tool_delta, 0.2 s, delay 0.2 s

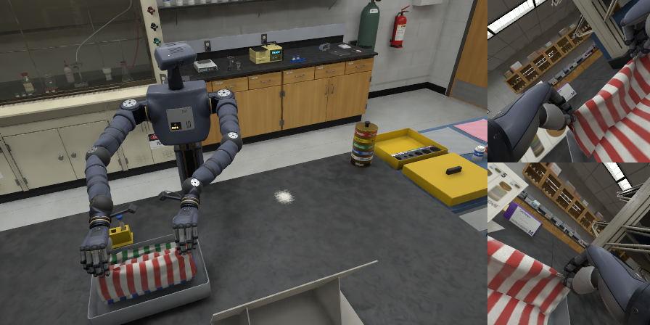R -456 750 631, 12 82 -57, 17 -58 -80, 0, tips 14 37 125, 22 51 126, 4 51 126, -13 48 122, -28 49 109. L -238 748 702, -2 82 -58, 3 58 82, 0, tips 14 -38 125, 17 -51 125, 3 -53 125, -13 -47 121, -28 -49 110. Base. Camera 899, -3 52 85, 100 5 0

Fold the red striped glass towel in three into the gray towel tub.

R497469492510500500500t503524491i498485494m500493496r500500500l500501500 L510530494490501499500t504474489i502515494m501506497r500500500l500499500 B500500500
